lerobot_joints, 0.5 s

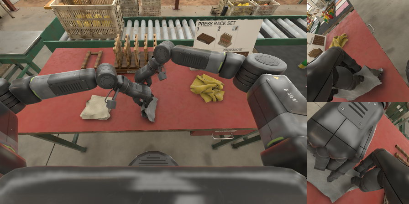R joints 80 19 -90 84 97 -58 -33, 450 45 930, 0 -8 -100, -5 100 -8, 1, tips 16 37 125, 22 53 126, 5 52 126, -13 47 122, -28 49 109. L joints 72 45 -87 117 87 -46 -21, 350 41 931, 0 -9 -100, -6 99 -9, 0, tips 14 -37 124, 21 -50 126, 2 -50 125, -12 -47 121, -28 -86 110. Torso joints 338. Base. Head 0 57. Camera 69 1 1415, 53 0 -85, 0 -100 0
{"right_j1.pos": 80.0, "right_j2.pos": 18.7, "right_j3.pos": -89.7, "right_j4.pos": 83.9, "right_j5.pos": 97.1, "right_j6.pos": -57.6, "right_j7.pos": -32.8, "right_grip.pos": 1, "right_thumb_x.pos": 16.3, "right_thumb_y.pos": 36.6, "right_thumb_z.pos": 124.8, "right_index_x.pos": 21.5, "right_index_y.pos": 52.6, "right_index_z.pos": 126.3, "right_middle_x.pos": 4.8, "right_middle_y.pos": 51.7, "right_middle_z.pos": 126.1, "right_ring_x.pos": -12.8, "right_ring_y.pos": 47.3, "right_ring_z.pos": 121.8, "right_little_x.pos": -27.9, "right_little_y.pos": 48.9, "right_little_z.pos": 109.4, "left_j1.pos": 71.9, "left_j2.pos": 45.4, "left_j3.pos": -87.2, "left_j4.pos": 117.2, "left_j5.pos": 86.9, "left_j6.pos": -46.5, "left_j7.pos": -20.6, "left_grip.pos": 0, "left_thumb_x.pos": 14.3, "left_thumb_y.pos": -37.3, "left_thumb_z.pos": 124.3, "left_index_x.pos": 21.2, "left_index_y.pos": -50.5, "left_index_z.pos": 125.7, "left_middle_x.pos": 1.6, "left_middle_y.pos": -50.1, "left_middle_z.pos": 125.1, "left_ring_x.pos": -12.3, "left_ring_y.pos": -47.0, "left_ring_z.pos": 121.5, "left_little_x.pos": -28.2, "left_little_y.pos": -86.3, "left_little_z.pos": 110.1, "t1.pos": 338.3, "forward.pos": 0.0, "left.pos": 0.0, "turn_left.pos": 0.0, "pan.pos": 0.1, "tilt.pos": 57.4}

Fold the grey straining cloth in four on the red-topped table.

{"right_j1.pos": 80.1, "right_j2.pos": 7.3, "right_j3.pos": -94.4, "right_j4.pos": 74.4, "right_j5.pos": 93.8, "right_j6.pos": -58.3, "right_j7.pos": -29.0, "right_grip.pos": 0, "right_thumb_x.pos": 21.6, "right_thumb_y.pos": 81.8, "right_thumb_z.pos": 97.2, "right_index_x.pos": 18.1, "right_index_y.pos": 23.9, "right_index_z.pos": 111.4, "right_middle_x.pos": 5.0, "right_middle_y.pos": 36.7, "right_middle_z.pos": 118.0, "right_ring_x.pos": -12.7, "right_ring_y.pos": 46.4, "right_ring_z.pos": 122.0, "right_little_x.pos": -27.8, "right_little_y.pos": 48.9, "right_little_z.pos": 109.4, "left_j1.pos": 63.4, "left_j2.pos": 54.5, "left_j3.pos": -85.4, "left_j4.pos": 115.4, "left_j5.pos": 97.2, "left_j6.pos": -39.7, "left_j7.pos": -40.6, "left_grip.pos": 0, "left_thumb_x.pos": 22.0, "left_thumb_y.pos": -81.6, "left_thumb_z.pos": 97.3, "left_index_x.pos": 18.0, "left_index_y.pos": -23.3, "left_index_z.pos": 111.2, "left_middle_x.pos": 5.2, "left_middle_y.pos": -38.4, "left_middle_z.pos": 117.8, "left_ring_x.pos": -12.1, "left_ring_y.pos": -46.5, "left_ring_z.pos": 122.1, "left_little_x.pos": -27.9, "left_little_y.pos": -87.8, "left_little_z.pos": 109.4, "t1.pos": 337.7, "forward.pos": 0.0, "left.pos": 0.0, "turn_left.pos": 0.0, "pan.pos": 0.2, "tilt.pos": 57.3}
